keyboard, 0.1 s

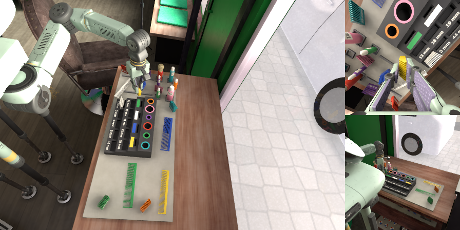R -57 686 623, 1 100 0, -83 0 -56, 15. Base. Camera 798, 13 81 57, 99 -16 0

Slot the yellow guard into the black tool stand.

> a4 r6 s20 e6 x6
